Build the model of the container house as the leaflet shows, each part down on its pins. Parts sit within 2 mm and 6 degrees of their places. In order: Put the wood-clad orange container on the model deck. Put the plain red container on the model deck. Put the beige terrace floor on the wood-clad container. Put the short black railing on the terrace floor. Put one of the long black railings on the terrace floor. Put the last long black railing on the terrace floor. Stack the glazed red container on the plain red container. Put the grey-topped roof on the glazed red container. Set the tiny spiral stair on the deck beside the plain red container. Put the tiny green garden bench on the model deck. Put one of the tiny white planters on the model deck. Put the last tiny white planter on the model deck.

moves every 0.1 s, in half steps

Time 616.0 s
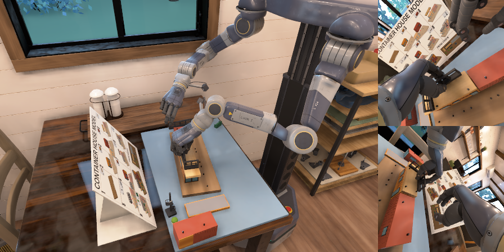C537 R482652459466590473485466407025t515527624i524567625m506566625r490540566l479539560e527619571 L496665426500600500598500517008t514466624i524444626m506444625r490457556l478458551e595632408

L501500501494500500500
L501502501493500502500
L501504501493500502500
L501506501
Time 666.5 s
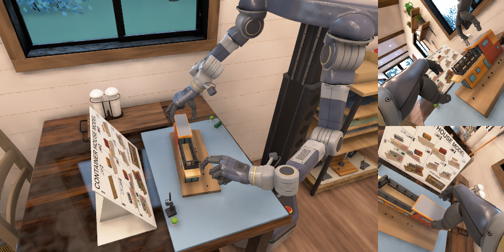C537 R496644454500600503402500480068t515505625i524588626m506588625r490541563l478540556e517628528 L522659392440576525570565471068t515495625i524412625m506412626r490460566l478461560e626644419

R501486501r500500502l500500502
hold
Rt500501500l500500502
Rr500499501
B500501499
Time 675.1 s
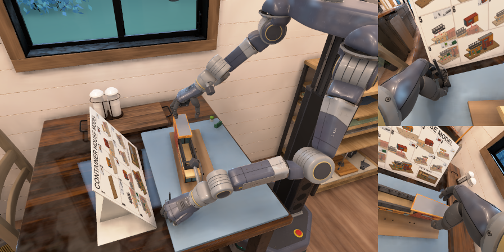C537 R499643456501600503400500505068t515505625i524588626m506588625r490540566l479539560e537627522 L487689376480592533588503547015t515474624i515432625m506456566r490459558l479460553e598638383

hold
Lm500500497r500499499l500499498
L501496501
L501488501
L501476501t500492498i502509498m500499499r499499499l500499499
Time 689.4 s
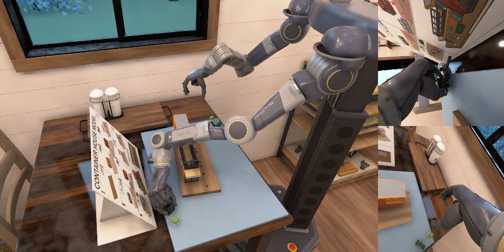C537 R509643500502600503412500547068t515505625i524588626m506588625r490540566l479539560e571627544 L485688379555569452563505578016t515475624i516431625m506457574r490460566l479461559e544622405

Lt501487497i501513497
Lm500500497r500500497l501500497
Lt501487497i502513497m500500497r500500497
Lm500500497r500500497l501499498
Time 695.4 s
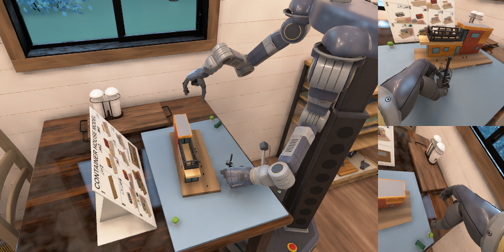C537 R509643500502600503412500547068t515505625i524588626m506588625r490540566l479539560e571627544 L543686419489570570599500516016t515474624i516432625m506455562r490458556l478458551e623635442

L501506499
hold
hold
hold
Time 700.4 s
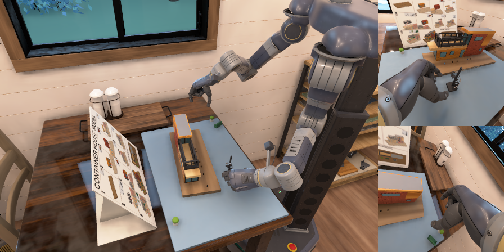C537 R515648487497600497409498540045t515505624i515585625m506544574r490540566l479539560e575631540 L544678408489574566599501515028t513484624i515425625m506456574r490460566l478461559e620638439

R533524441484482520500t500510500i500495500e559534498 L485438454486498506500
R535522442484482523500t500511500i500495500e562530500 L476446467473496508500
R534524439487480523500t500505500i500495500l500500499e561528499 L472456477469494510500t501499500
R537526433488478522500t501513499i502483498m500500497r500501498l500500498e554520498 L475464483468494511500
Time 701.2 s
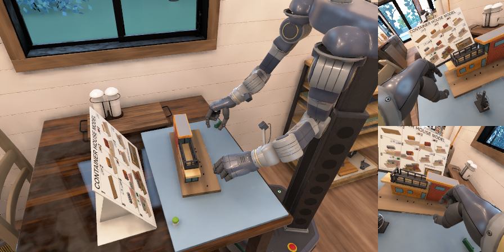C537 R530660457483595472402485510023t516520624i516573625m506543574r490540565l479539559e593640539 L532660395474593526596522517027t515482624i515425625m506456574r490460566l478461559e621639437

R529526437485476486500t499494501i499508501 L454450473469494513500
R527524441481476485500 L446442470471494511500
R526526442480476487500 L442438465471496511500
R526528440477478490500 L442438465472496512500
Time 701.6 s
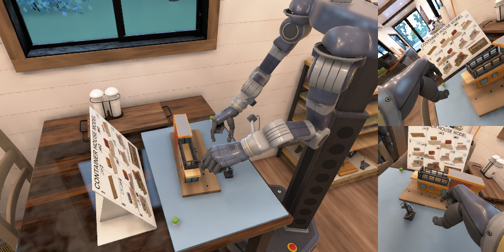C537 R536665443499591458400496493030t515516625i515578626m506543574r490541566l479539559e593640537 L519647387466594504593533514027t515482624i515425625m506456574r490460566l478461559e617643427

R527530438481482494500e500502494 L448444471476496511500
R526530442487488496500e504508481 L455452475478496509500
R522528452492494500500e508510477 L464462477483496506500
R513522471e509508481 L472470483490498505500
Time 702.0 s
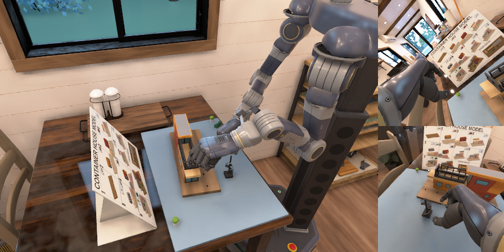C537 R542672431505587450401497486030t515516625i515578626m506543574r490541566l479539559e594642534 L509637381461592489591540511027t515482624i515425625m506456574r490460566l478461559e609647415

R506516484 L481478488494500503500
R504512490500500500500 L490486493
R503512494 L497492497
R503508497 L500496500
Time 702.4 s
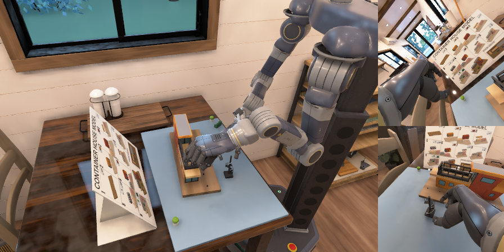C537 R542675429505587450401497486030t515516625i515578626m506543574r490541566l479539559e595643531 L506635379460591488591541511027t515482624i515425625m506456574r490460566l478461559e605647411

hold
hold
R501500501
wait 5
R501498501
hold
hold
R501502501t500502500i500499500
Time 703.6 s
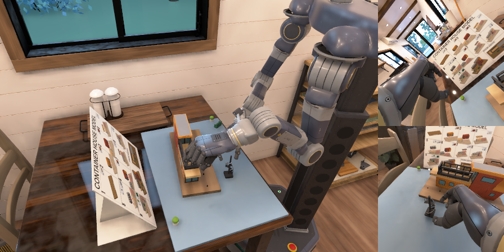C537 R542675429505587450401497486030t515516625i515578626m506543574r490541566l479539559e595643531 L506635379460591488591541511027t515482624i515425625m506456574r490460566l478461559e605647411

R501512496500502500500t500505500i500496500m500500499
R500526489t501509499i501492499m500500497r500500498l500500498
R501542479t500500499i500499500m499500500r500499500l501500500
R503550473t500497500m500500501r500500501l500500501
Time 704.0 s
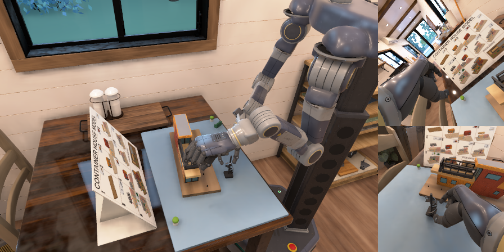C537 R542681426505587450401498487021t515522624i516572625m506543573r490540565l479539558e596644528 L506635379460591488591541511027t515482624i515425625m506456574r490460566l478461559e605647411

R505544474
R504534481
R502522489
R504512493
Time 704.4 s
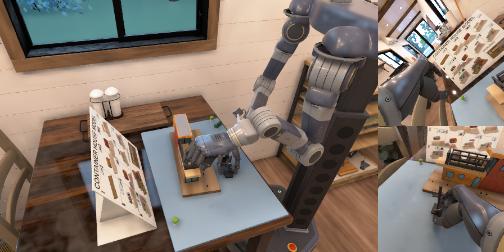C537 R542689422505587450401498486027t515517624i515576626m506543574r490540566l478539560e596645524 L506635379460591488591541511027t515482624i515425625m506456574r490460566l478461559e605647411

R503506497
hold
hold
hold
R503502500t500509500i500491500
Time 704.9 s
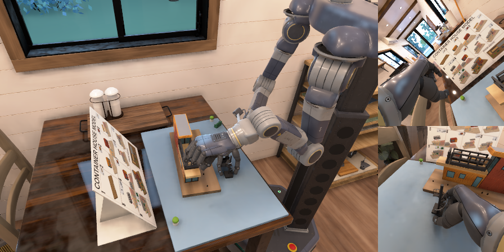C537 R542689421505587450401498486027t515517624i515576626m506543574r490540566l478539560e596645524 L506635379460591488591541511027t515482624i515425625m506456574r490460566l478461559e605647411

Rt500512500i500488500
Rt500513500i500492500
Rt500506499i501495499r500500499l501500499
Rt500510497i501491497m500500497r500500497l501500497
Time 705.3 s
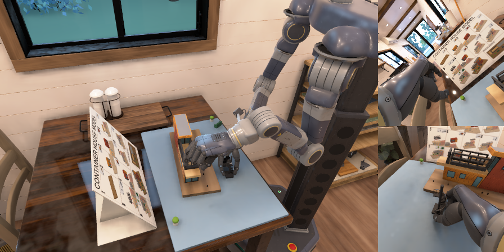C537 R543689421505587450401498486017t516523625i515567626m506543574r490540566l479539559e596645524 L507635379460591488591541511027t515482624i515425625m506456574r490460566l478461559e605647411

Rt501515496i502486496
Rm500500497r500500497l501500497
Rt500516497m500500497r500500497l501500497
Rm500500497r500500497
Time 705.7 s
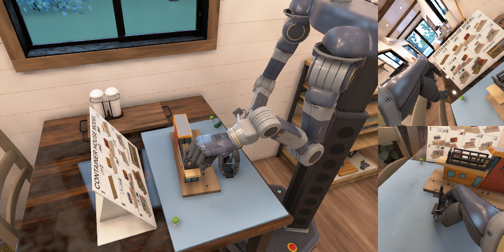C537 R543689421505587450401498486016t516524625i516566625m506544570r490540562l479539556e596645524 L506635379460591488591541511027t515482624i515425625m506456574r490460566l478461559e605647410

Rt500516496m500500497r500500497l500500498
Rm500500497r500500497l500500498
hold
Rm500500497r500501497l500501498
hold
Rm500500497
R499498501m500501498r499501499l500501499
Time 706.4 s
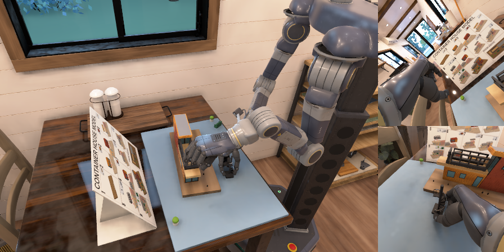C537 R543689421505587450401498486016t516524624i516566625m507544565r491541557l479540552e596645524 L506635379460591488591541511027t515482624i515425625m506456574r490460566l478461559e605647411

hold
R501494501t500513497i501489497m500501499r499501499l500501499
R503490500t501508498i501493498r500501499
R503488500t501506499i500495499r500501500
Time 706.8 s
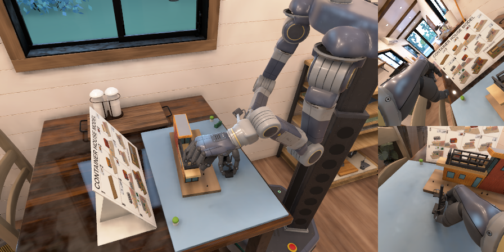C537 R542688421505587450401498487016t515525624i515567625m507545563r490542556l478541551e596645524 L506635379461591488591541511027t515482624i515425625m506456574r490460566l478461559e605647411

R501484501i501494499m500500501l500500501e493498505
R501476501m500500502r500500501e492498506
R501468501r500500501e492498503
R501472501e493498502
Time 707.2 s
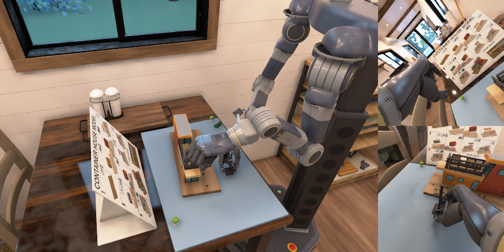C537 R542683421504587450401497487017t515524624i515567626m507545564r490542557l478541552e595644524 L506635379461591488591541511027t515482624i515425625m506456574r490460566l478461559e605647410

R501486501e496498502
Re499498501
hold
hold
hold
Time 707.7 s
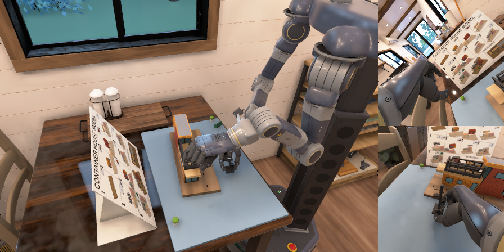C537 R542682421504587450401497487017t515524624i515567626m507545565r490542557l478541552e594644524 L506635379460591488591541511027t515482624i515425625m506456574r490460566l478461559e605647411

R501492501500502500500
R499486504500504500500
R492480514500510500500
R485478522499516501500
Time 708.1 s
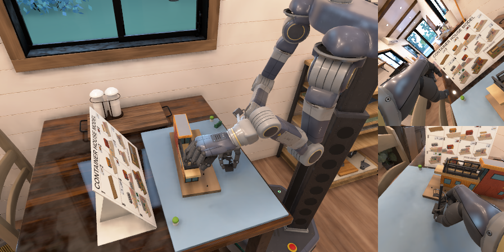C537 R541679422503587450400498490017t515524624i515567626m507545565r490542557l478541552e595644524 L506635379460591488591541511027t515482624i515425625m506456574r490460566l478461559e605647411

R483480525500526500500
R480486525500534500500e504504487
R481490523500538500500e495502487
R481494523500538500500e488500486
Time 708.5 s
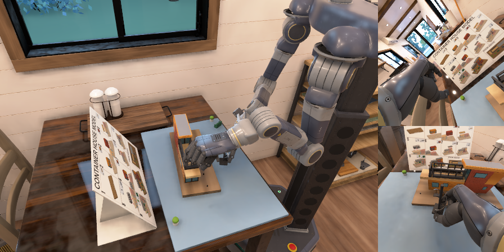C537 R536676428491586451401498514017t515524624i515567626m507545565r490542557l478541552e597645522 L506635379461591488591541511027t515482624i515425625m506456574r490460566l478461559e605647411

R484494523500536500500e480496487
R484496523500536500500
R482496522500538500500
R482496522500538500500
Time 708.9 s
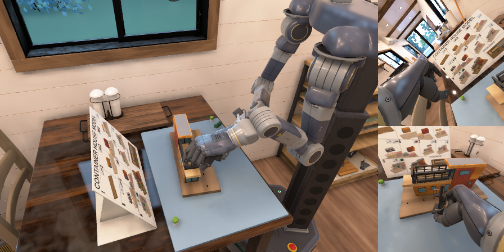C537 R531675433478586455409498541017t515524624i515567626m507545565r490542557l478541552e592644518 L506635379460591488591541511027t515482624i515425625m506456574r490460566l478461559e605647411

R482496522500536500500
R482498522500536500500
R482498522500538500500
R482500522501538499500
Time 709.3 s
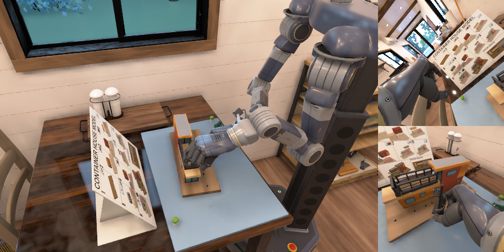C537 R526675438466586463424498565017t515524624i515567626m507545565r490542557l478541552e586642513 L506635379460591488591541511027t515482624i515425625m506456574r490460566l478461559e605647411

R482500522500536497500
R482498522499536499500
R482498522500536500500
R482500522500536500500
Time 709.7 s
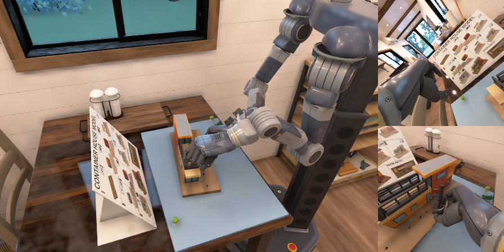C537 R522675442458587473445499584017t515524624i515567626m507545565r490542557l478541552e581640507 L506635379460591488591541511027t515482624i515425625m506456574r490460566l478461559e605647411

R480500522500538500500t502507499
R480500522500538500500
R477502525500536500500
R474506528500534500500e477482478
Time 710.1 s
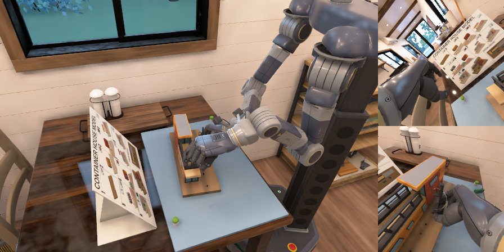C537 R516675448452587486471499596017t517524624i515567626m507545565r490542557l478541552e576637500 L506635379460591488591541511027t515482624i515425625m506456574r490460566l478461559e605647411

R477510528500526500500e481486488
R482512522500514500500
R492512512
R499512504
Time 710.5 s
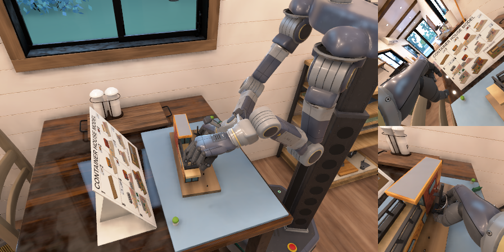C537 R512678452451587493484499599017t517524624i515567626m507545565r490542557l478541552e574635499 L506635379461591488591541511027t515482624i515425625m506456574r490460566l478461559e605647411

R503514503500500500500
R501516501
R500514503
R496510504
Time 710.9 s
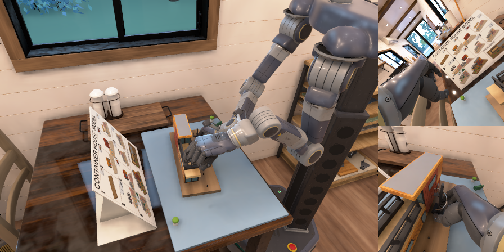C537 R512682452451587493484499599017t517524624i515567626m507545565r490542557l478541552e574635498 L506635379460591488591541511027t515482624i515425625m506456574r490460566l478461559e605647411

Rt499506499
hold
R500498503
hold
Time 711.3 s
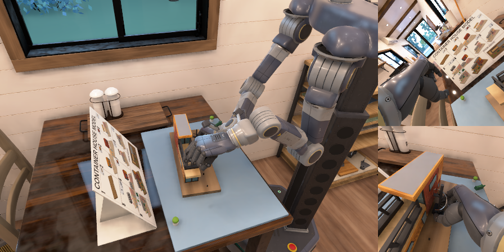C537 R511682453451587493484499599017t516524625i515567626m507545565r490542557l478541552e574635498 L506635379460591488591541511027t515482624i515425625m506456574r490460566l478461559e605647411

hold
hold
hold
R502502504
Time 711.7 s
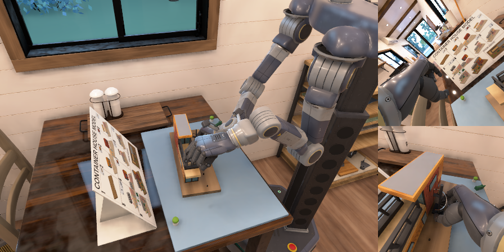C537 R511682453451587493484499599017t516524625i515567626m507545565r490542557l478541552e574635498 L506635379460591488591541511027t515482624i515425625m506456574r490460566l478461559e605647411

R500504506499498501500
R500506506
R501508501
R501510501
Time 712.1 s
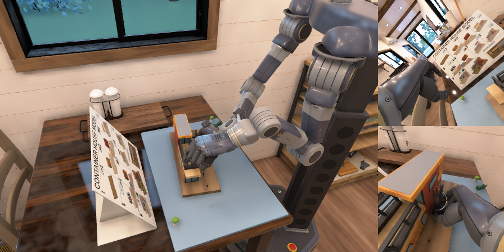C537 R511684453450586492483499598017t516524625i515567626m507545565r490542557l478541552e575636499 L506635379460591488591541511027t515482624i515425625m506456574r490460566l478461559e605647411

R501510501
R503506503
R503504503
Rt501507498
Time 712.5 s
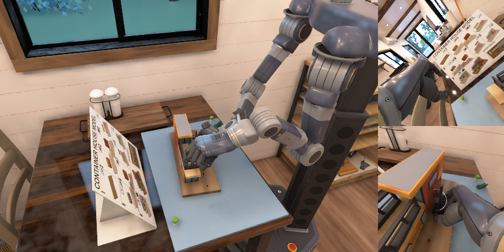C537 R511685453450586492483499598017t516524625i515567626m507545565r490542557l478541552e575636499 L507635379460591488591541511027t515482624i515425625m506456574r490460566l478461559e605647411

Rt501508498i500492498
Rt501510498i501491498m500500499r500500499 L501500501
Rt501511498i501490497l501500499
Rt501513497i502489497r500501499
Rt501514497i502487497m500500499l500500499
Rt500511498i501490498
R501500501t500504499i500497499r500499500
Rt500499500i500501500m500500501l500500501
Rt500498500i500502500
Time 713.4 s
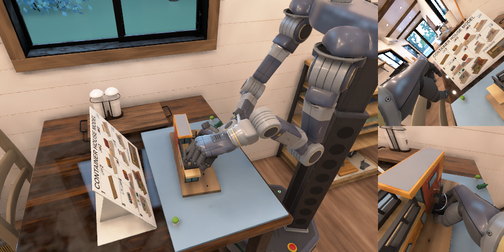C537 R511685453450586492483499599018t517523624i516567625m507545564r490542557l478541551e575636499 L506635379460591488591541511027t515482624i515425625m506456574r490460566l478461559e605647411

Rt500496500i500503500
R501498501t500495500i500505500
R504496501t499494500i500508500m500499504r500499504l501498502
R509488502t498495500m500499507l501499503
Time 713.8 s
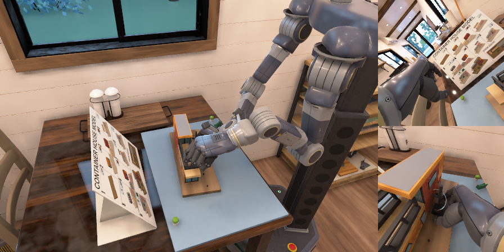C537 R511685453450586492483499598026t516518624i516574625m507544566r490541559l478540553e575636499 L506635379461591488591541511027t515482624i515425625m506456574r490460566l478461559e605647411

R513478504t499499500m500499507r500499507l501497504
R520466505i499501500m500500506l501499505
R526456505r500500504
R527454506l500501503
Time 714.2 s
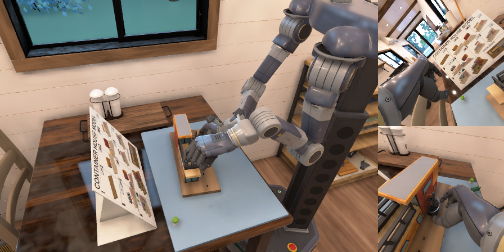C537 R515677454450586492483500598027t515518624i515576625m507544573r490541565l479539558e576637501 L506635379460591488591541511027t515482624i515425625m506456574r490460566l478461559e605647411

R526460505r500500502l500500501
R519470504m500500501l500500501
R511480502
R506490503
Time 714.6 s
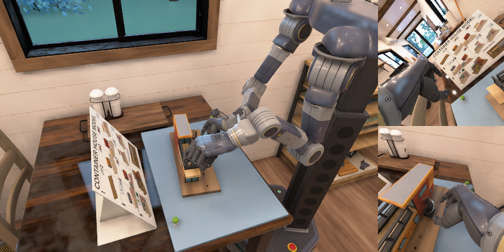C537 R519671455450586492483499598027t515518624i515576625m507544574r490541566l479539559e577638502 L506635379460591488591541511027t515482624i515425625m506456574r490460566l478461559e605647411

hold
R501498501
hold
Re489496503
Re476488508
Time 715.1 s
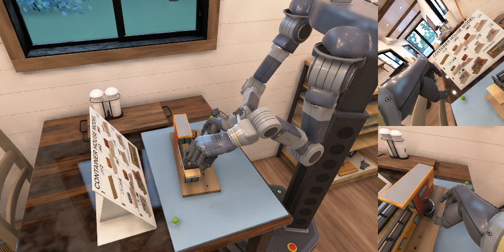C537 R519671455450586492483499598027t515518624i515576625m507544574r490541566l479539559e577637502 L506635379460591488591541511027t515482624i515425625m506456574r490460566l478461559e605647411

Re467482513
Re461478513
Re459474511
R503498500e458470510
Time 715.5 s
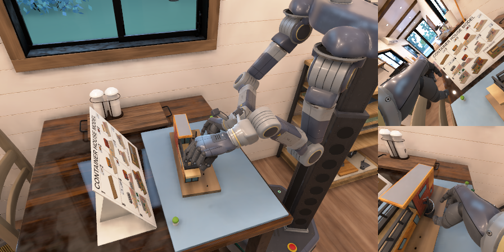C537 R519671455450586492483499598027t515518624i515576625m507544574r490541566l479539559e569633505 L506635379460591488591541511027t515482624i515425625m506456574r490460566l478461559e605647411

Re459468509
Re461466507
Re465468506
hold
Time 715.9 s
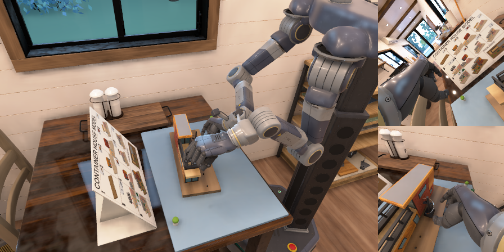C537 R519671455450586492483499599027t515518624i515576625m507544574r490541566l479539559e560626506 L506635379460591488591541511027t515482624i515425625m506456574r490460566l478461559e605647411

hold
hold
R506500517501496499500t499493500i500507500 L514498494
R513502533504490496500t499492500i500508500e521522539 L531498485499502499500
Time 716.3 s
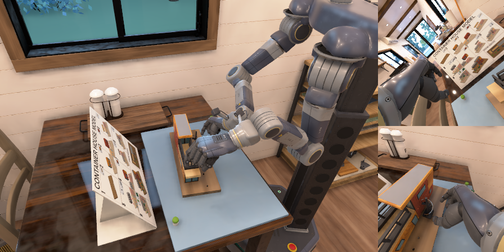C537 R519671457451587492481498598032t515515624i515579625m507544574r490541566l479539559e560626508 L508635378461591488591541511026t515482624i515425625m506456574r490460566l478461559e606647411

R514502543507478493500t500493500e535532554 L546496477493506496500
R515500546510466490500e532526565 L557496471488510495500
R513498545512456490500e520508576 L567498463484516491500
R510500542515450492500e512494582 L573500456481518488500
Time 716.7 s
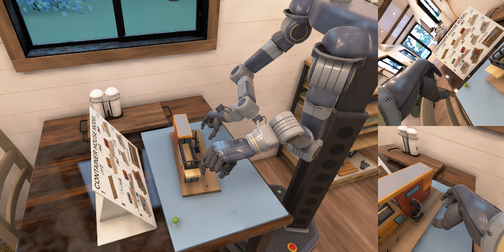C537 R522672466461591486454493589039t515510624i515584625m507544574r490541566l479539559e566631522 L521635371464592483593536498026t515482624i515425625m506456574r490460566l478461559e607647415

R510500539517448497500e508482586 L576498453481520488500
R513500539517446499500e502472586 L576500456482520487500
R516502539519446504500e498460585 L568500462485518486500
R514502538520448508500e490448578 L558498467488514489500
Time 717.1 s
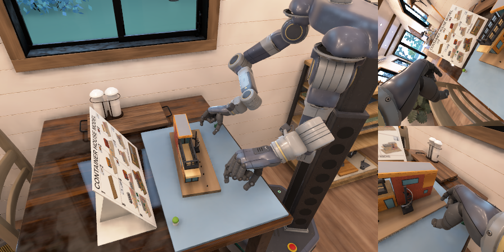C537 R525672475466593484423482561039t515510624i515584625m507544574r490541566l479539559e566625541 L537635361470592476595526481026t515482624i515425625m506456574r490460566l478461559e603647413

R514502538520450511500e484436570 L547498473491508492500
R514502538522450509500 L536500479496504496500
R514502538521450506500 L524500486
R514502538521448503500e482414552 L515500492
